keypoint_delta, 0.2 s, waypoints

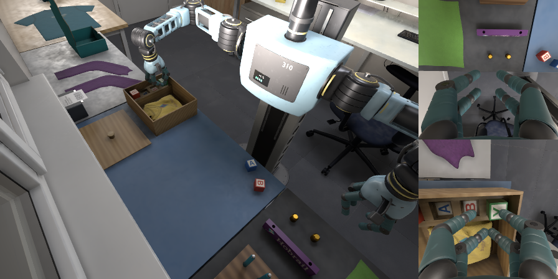R -201 626 844, 15 98 13, 74 -20 64, 36, tips 19 -27 131, 19 25 131, -19 6 130, -19 -7 130. L 376 494 185, -1 100 0, -65 0 76, 26, tips 19 21 131, 19 -21 131, -19 -21 131, -19 21 131. Base. Camera 716, 3 78 63, 100 -4 0

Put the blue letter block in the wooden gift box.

R501495499484505489513497514t500491500i500511500m500531501r500469501 L501500500499501499499500499t500499500i500500500m500500500r500501500
